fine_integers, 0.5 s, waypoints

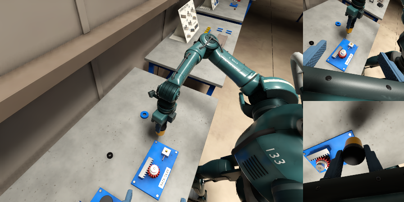R 421 -95 147, 0 2 -100, -41 -91 -2, 43. L 397 224 326, 3 -90 -44, -99 -8 9, 110. Base. Camera 419 304 736, 10 -67 -74, -97 -23 7
42142,-9548,14731,-30546,6575,34,4286,39657,22440,32586,16331,-14204,9156,11000,0,0,0

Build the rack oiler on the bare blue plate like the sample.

37806,-3794,12668,-31165,-1993,15,3550,39658,22440,32597,16329,-14201,9162,11000,-19,-2,0
